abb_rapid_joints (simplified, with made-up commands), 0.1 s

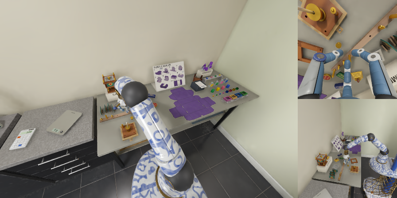R joints -27 42 -13 83 10 56 -4, 571 169 119, 1 0 -100, 96 27 1, 26, tips 0 -21 146, 18 10 146, -18 11 147. Torso joints 581. Base. Camera 19 129 759, 68 -19 -70, -27 -96 0
MoveAbsJ [-26.7,41.7,-12.8,82.9,10.1,56.2,-4.2], v10, fine, tool0;
g_MoveTo 26.0;
Set_thumb [0.0,-20.9,146.5];
Set_index [18.1,10.4,146.2];
Set_middle [-18.3,10.7,146.5];
Set_torso [581.4];
Set_base [0.0,0.0,0.0];

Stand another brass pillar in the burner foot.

MoveAbsJ [-20.1,46.9,-10.0,72.8,8.6,61.2,-16.6], v500, fine, tool0;
Set_thumb [0.0,-21.0,146.5];
Set_index [18.2,10.4,146.2];
Set_middle [-18.4,10.8,146.5];
